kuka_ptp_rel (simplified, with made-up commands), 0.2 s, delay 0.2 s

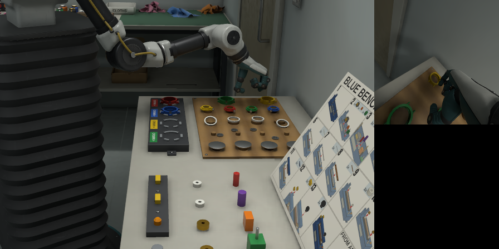R joints 23 12 78 3 -65 13, 565 -341 41, -1 0 -100, 97 -24 -1, 30, tips 16 16 107, 16 79 108, 6 44 74, -10 40 66, -21 39 59. Torso joints 457. Base. Camera -411 -1452 551, 50 77 -39, 84 -54 2

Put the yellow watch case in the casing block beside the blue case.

PTP_REL {A1 4.84, A2 -1.06, A3 -10.48, A4 -4.12, A5 5.18, A6 4.61}
GRIP(30.8)
